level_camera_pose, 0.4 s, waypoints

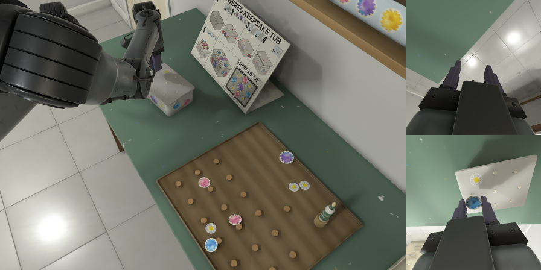R -193 787 907, 0 100 0, 67 0 -74, 37. L -471 768 882, 0 100 1, -43 1 -90, 56. Base. Camera 923, -1 81 59, 100 1 0
R452697477500600500567500426037 L382692470500600501457501410056 B500500500

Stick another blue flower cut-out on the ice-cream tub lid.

R452701477500600500567500426034 L382692471
